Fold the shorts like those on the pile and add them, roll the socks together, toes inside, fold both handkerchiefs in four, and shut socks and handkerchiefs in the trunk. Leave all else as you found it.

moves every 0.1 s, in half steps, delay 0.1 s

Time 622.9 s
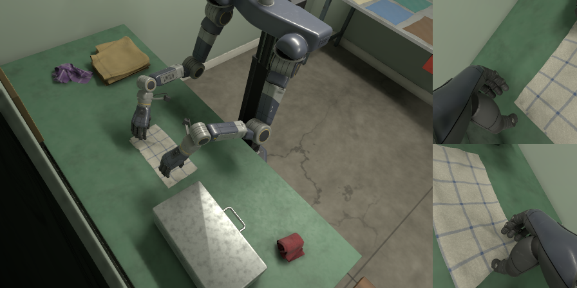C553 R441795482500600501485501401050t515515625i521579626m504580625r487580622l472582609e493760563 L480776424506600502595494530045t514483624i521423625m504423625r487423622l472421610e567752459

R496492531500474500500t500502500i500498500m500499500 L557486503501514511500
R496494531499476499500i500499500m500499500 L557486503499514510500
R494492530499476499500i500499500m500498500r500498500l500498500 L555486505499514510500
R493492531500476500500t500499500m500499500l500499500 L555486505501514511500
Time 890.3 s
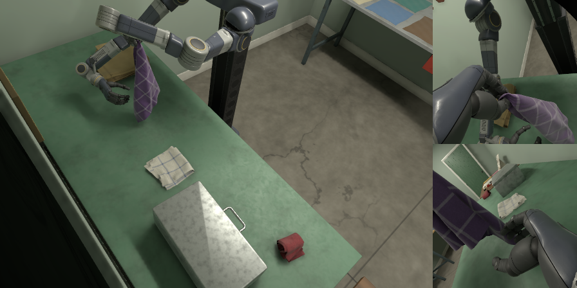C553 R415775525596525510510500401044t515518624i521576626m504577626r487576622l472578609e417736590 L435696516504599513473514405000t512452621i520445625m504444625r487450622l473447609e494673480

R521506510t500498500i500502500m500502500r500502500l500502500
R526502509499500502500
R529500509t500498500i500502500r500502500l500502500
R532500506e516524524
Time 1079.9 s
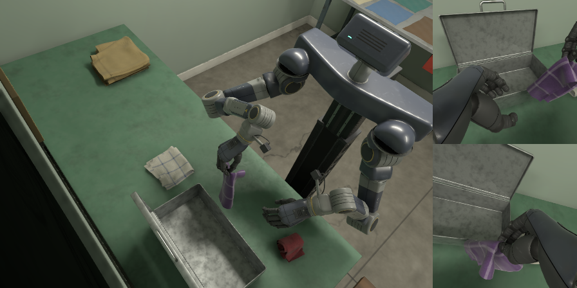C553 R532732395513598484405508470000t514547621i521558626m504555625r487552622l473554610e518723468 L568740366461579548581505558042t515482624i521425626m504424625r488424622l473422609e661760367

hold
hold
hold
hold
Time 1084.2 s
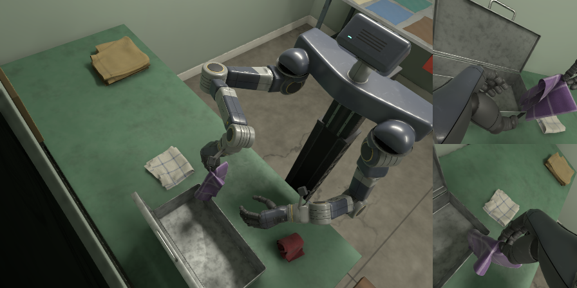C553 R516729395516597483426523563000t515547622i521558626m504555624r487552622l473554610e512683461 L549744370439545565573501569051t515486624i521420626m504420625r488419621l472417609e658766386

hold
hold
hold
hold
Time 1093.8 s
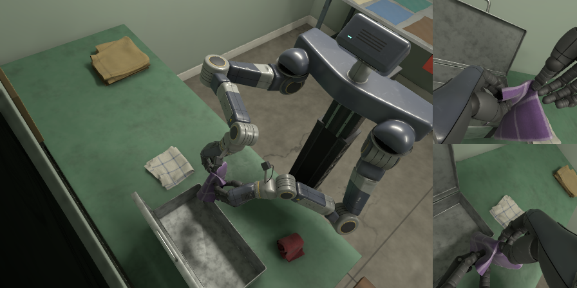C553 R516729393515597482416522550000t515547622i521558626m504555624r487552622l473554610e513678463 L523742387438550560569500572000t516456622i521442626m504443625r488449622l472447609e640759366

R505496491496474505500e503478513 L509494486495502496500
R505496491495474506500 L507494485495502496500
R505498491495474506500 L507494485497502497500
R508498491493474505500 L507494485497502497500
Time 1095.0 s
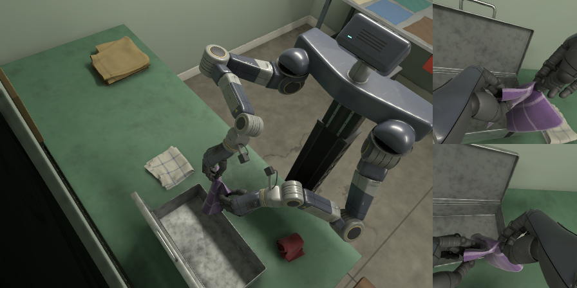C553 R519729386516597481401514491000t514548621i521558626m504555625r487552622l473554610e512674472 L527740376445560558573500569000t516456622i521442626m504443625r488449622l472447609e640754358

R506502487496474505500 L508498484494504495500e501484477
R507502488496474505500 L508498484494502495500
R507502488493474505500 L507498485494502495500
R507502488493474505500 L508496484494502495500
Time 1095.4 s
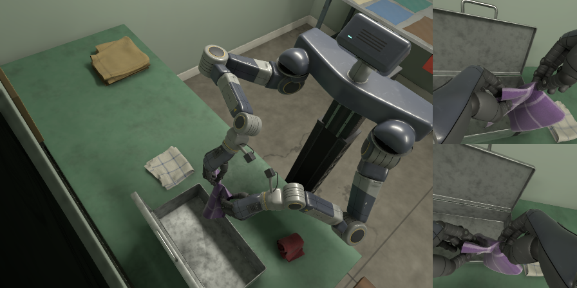C553 R520729383516597481405510471000t514548621i521558626m504556625r487552622l473554610e512676475 L529740372449565556574500567000t516456622i521442626m504443625r488449622l472447609e640752354

R506502487495474506500e498510509 L508496484494504495500
R507504485495474506500e498508509 L507498482494504495500
R507504485495474503500e498512509 L508498481494502495500
R507504485495474503500 L510498482495502496500
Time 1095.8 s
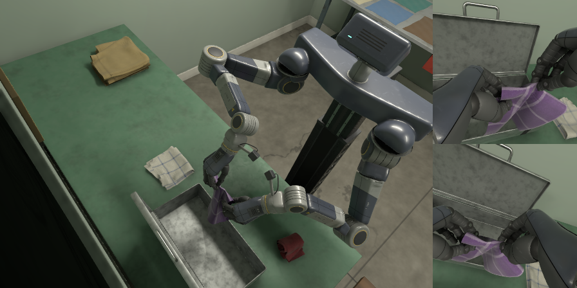C553 R521730379516597480412505452000t514548621i521558626m504556625r487552622l473554610e511679477 L530740368453570554576500565000t516456622i521442626m504443625r488449622l472447609e640749350

R506504487495474506500 L510498482494504495500
R506506487495474506500 L507498482494504495500
R506504487493476505500 L507498482494502495500
R505502491496486502500 L506498489
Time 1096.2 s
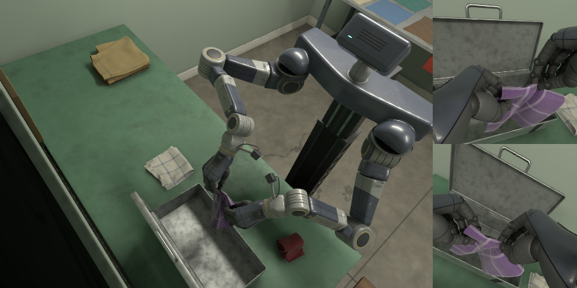C553 R522732376516597480423500436000t513548621i521558626m504556625r487552622l473554610e511682479 L532740364457574552577500564000t516456622i521442626m504443625r488449622l472447609e640747348

hold
hold
hold
hold
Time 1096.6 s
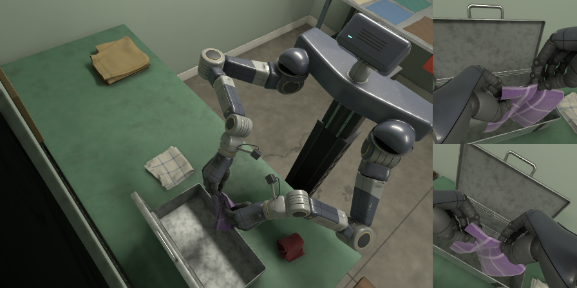C553 R522732375517597480426499433000t513548621i521558626m504556625r487552622l473554610e510684480 L532740363457574551577500564000t516456622i521442626m504443625r488449622l472447609e640746347

hold
hold
hold
hold
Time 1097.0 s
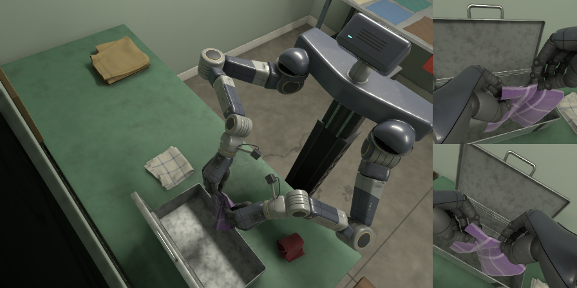C553 R522732375517596480426499433000t513548621i521558626m504556625r487552622l473554610e510684480 L532740363457574551577500564000t516456622i521442626m504443625r488449622l472447609e640746347

hold
hold
hold
hold
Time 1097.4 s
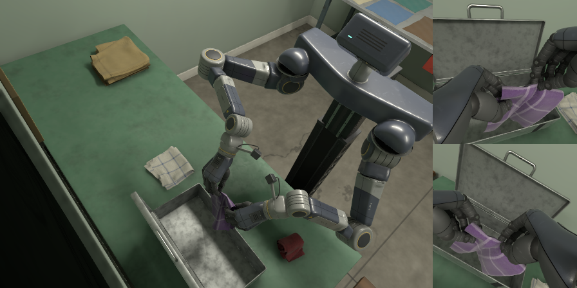C553 R522732375517596480426499433000t513548621i521558626m504556625r487552622l473554610e510684480 L532740363457574551577500564000t516456622i521442626m504443625r488449622l472447609e640746347

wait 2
R517500511 L515500510499502502500
R530502520498502499500e501496508 L527500520496506502500
R535502524e501494511 L533500522496506502500
R532502524498502499500 L532502521496506502500
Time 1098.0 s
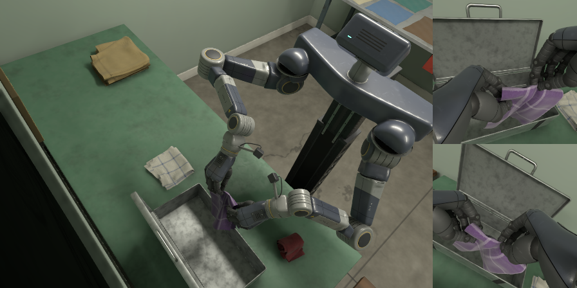C553 R525732377517596479425499433000t513548621i521558626m504556625r487552622l473554610e511683481 L535740365458575551578502562000t516456622i521442626m504443625r488449622l472447609e642748348

R529506521500502497500 L526506519496506502500
R526508519498502496500 L523506516496506502500e522510511
R523508516500504497500 L521508515495506503500e522508511
R520508514500504497500 L520508514495506503500
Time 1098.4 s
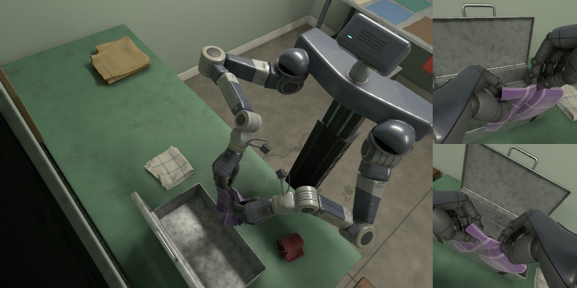C553 R531733381518596478424499435000t513548621i521558626m504556625r487552622l473554610e511684483 L541741369459576551581505559000t516456622i521442626m504443625r488449622l472447609e647751351

R517510511 L517508511496506502500
R514512509498502499500 L512508507496506502500
R508514506498502496500 L508512506
R506518505 L506518505500500497500
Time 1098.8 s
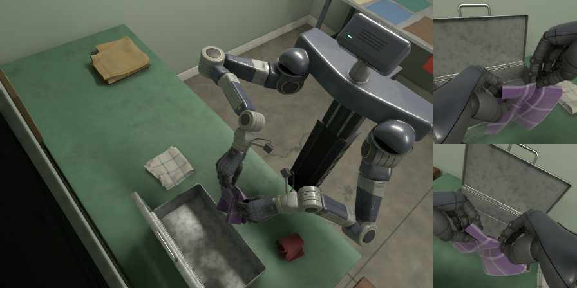C553 R535736384519595477423500436000t513548621i521558626m504556625r487552622l473554610e511685484 L544743371459577550583508555000t516456622i521442626m504443625r488449622l472447609e651753354

R505522504500500497500 L505524504
R505528504500500497500e500516500 L503528503500500497500
R503530503500500497500e500516500 L503530503500500497500
R503532503e499518502 L503532503500500497500
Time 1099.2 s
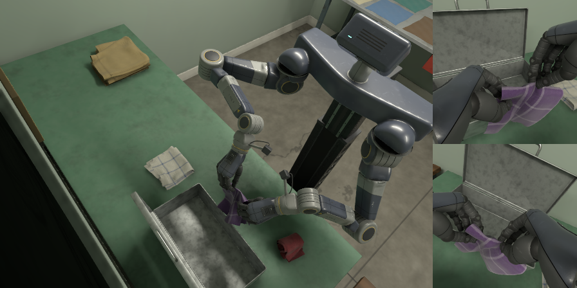C553 R535741384522595476423502437000t513548621i521558626m504556625r487552622l473554610e510689485 L545749372461577550583507555000t516456622i521442626m504443625r488449622l472447609e652755357

R502530501500500497500 L503530503500500497500
R502528501500500497500 L503528503498500496500
R500524500500500497500 L500524500501500496500
R496522499501500496500 L497520497502500494500
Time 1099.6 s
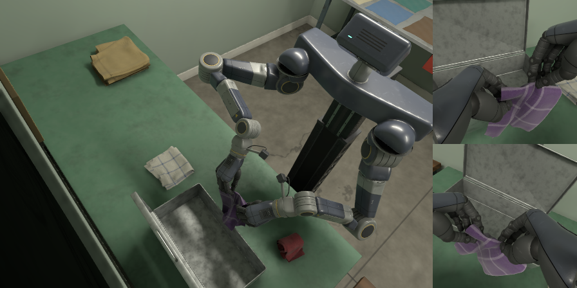C553 R536748384524594476423504436000t513548621i521558626m504556625r487552622l473554610e510693485 L545755372463579549584505555000t516456622i521442626m504443625r488449622l472447609e654757361

R491518495502500494500 L494518495502500494500
R488518490 L492516494502500494500
R485518487503500497500 L489516491502500494500
R482516485504500495500e499498486 L486516488504500493500
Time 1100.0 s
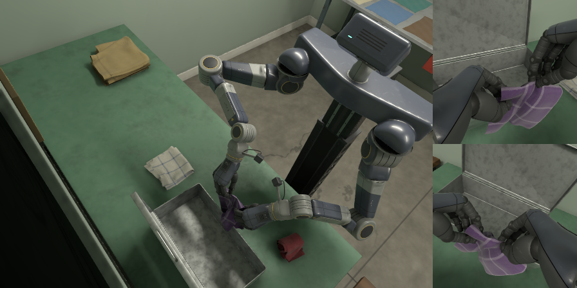C553 R534752383527594477423507437000t513548621i521558626m504556625r487552622l473554610e511696485 L543760371466579551584500555000t516456622i521442626m504443625r488449622l472447609e653757360

R479514485504500495500 L483514489504500493500
R477514484501500496500 L483512489502500494500
R480514483501500496500 L483512489502500494500
R479514485503502497500 L485512490502500494500
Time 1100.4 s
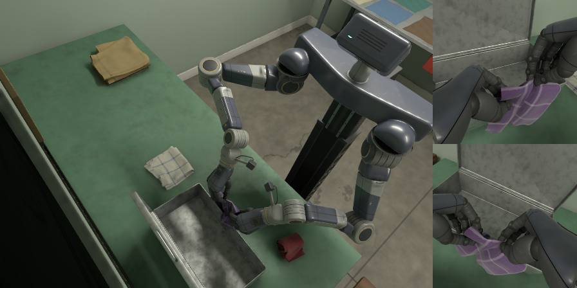C553 R529756379531593479423511437000t513548621i521558626m504556625r487552622l473554610e510697482 L540763368471580553584495554000t516456622i521442626m504443625r488449622l472447609e649754356

R480514486503502497500 L486512488502500494500
R483516486500500497500 L486512488504500495500
R483514486500500497500 L488510490503500497500e484484482
R482514487 L486508491501500496500e484484482
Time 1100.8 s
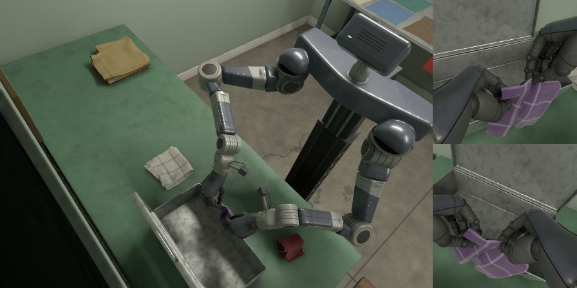C553 R524760376533592481423514437000t513548621i521558626m504556625r487552622l473554610e510699480 L536766366475580555583489554000t516456622i521442626m504443625r488449622l472447609e645752353

R482514487 L486508491502500494500
R483514486501500498500 L488510490502500494500
R483512486e500500484 L486510488501500496500
R482512487498500499500 L485510490501500496500
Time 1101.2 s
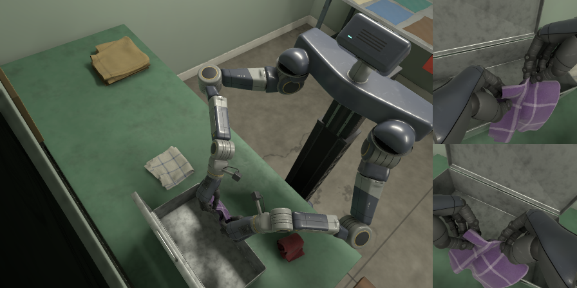C553 R520763373534592481424516437000t513548621i521558626m504556625r487552622l473554610e511701477 L533769363478580556583485554000t516456622i521442626m504443625r488449622l472447609e642749350

R482514487 L485508490501502496500
R482514487501500498500 L485508490501502496500
R483514489500500500500 L486508488501500496500
R485514487 L488508490
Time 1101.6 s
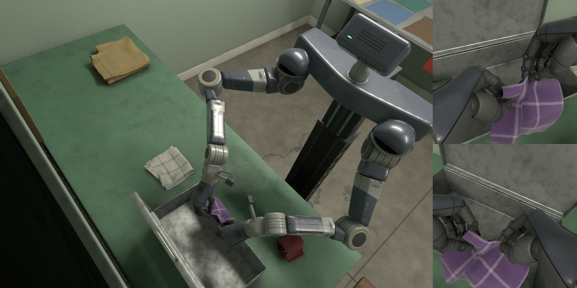C553 R516766370536592481424517437000t513548621i521558626m504556625r487552622l473554610e511702474 L529771361482580557583482553000t516456622i521442626m504443625r488449622l472447609e638746348

R485516487497502503500 L488510490
R485514487496502505500 L485510490
R485516490495500506500 L485510490
R485516490495500506500 L486510488498500499500
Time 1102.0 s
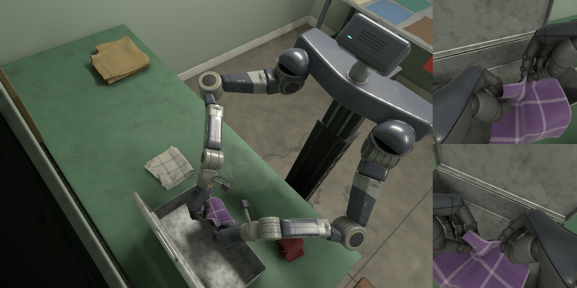C553 R512770367534592480423515438000t513548621i521558626m504556625r487552622l473554610e512705472 L526773358482580557583480553000t516456622i521442626m504443625r488449622l472447609e634745347

R485516487496500505500 L488510490
R485516487496500505500e503506487 L485510490
R486516488496500505500 L485510490
R485514490496500505500 L488510490
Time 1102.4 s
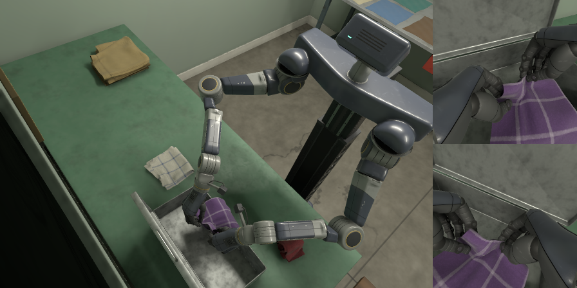C553 R508774364531592477423510437000t513548621i521558626m504556625r487552622l473554610e512708470 L522776356483580557583480553000t516456622i521442626m504443625r488449622l472447609e631743347

R491508495497500503500 L494506495
hold
hold
hold
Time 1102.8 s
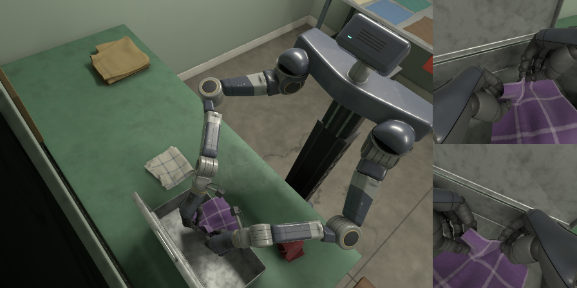C553 R505776362529593475423507437000t513548621i521558626m504556625r487552622l473554610e513709469 L520777354483580557583480553000t516456622i521442626m504443625r488449622l472447609e629742347

hold
R502500501
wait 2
R498504496497500503500 L497502497
R492510491496500505500 L492506494497500500500
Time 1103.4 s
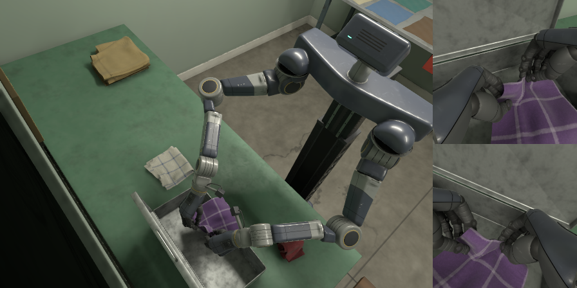C553 R505776362529593475423507437000t513548621i521558626m504556625r487552622l473554610e513709469 L520777354483580557583480553000t516456622i521442626m504443625r488449622l472447609e629742347

R488512490495500503500 L489506494
R488512490495500503500 L489508494497500503500
R489512491496500505500 L491508495
R491512492496500505500 L494510495499500502500
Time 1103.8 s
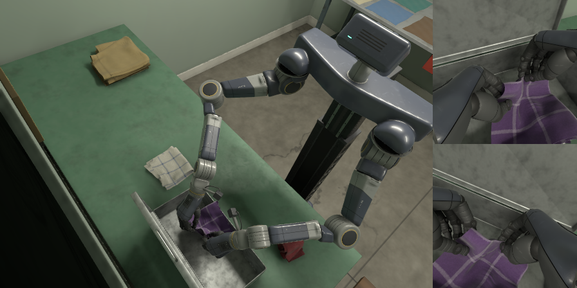C553 R503779360526592472423503436000t513548621i521558626m504556625r487552622l473554610e514712468 L518779353482581556583482553000t516456622i521442626m504443625r488449622l472447609e627742347

R491514492493500505500 L494510495497500503500
R491514492493502505500 L494510495
R492514494496502505500 L493510496499500502500
R492514494496500505500 L493512496499500502500
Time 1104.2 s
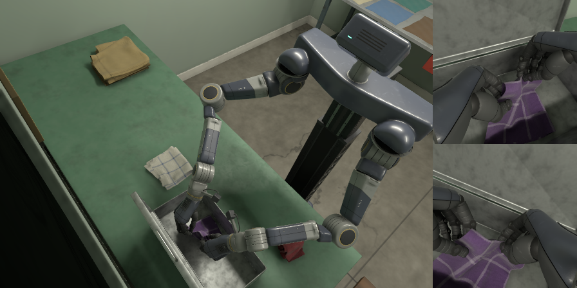C553 R500782358523592469423498437000t513548621i521558626m504556625r487552622l473554610e515715467 L516782351481582555583484553000t516456622i521441626m504443624r488449622l472447609e626742348

R494516495496500505500 L493514496497500503500
R494516495496500505500e505508488 L495514496497500503500
R494516495 L497514497497502503500
R495516496497500503500 L497514497496502502500
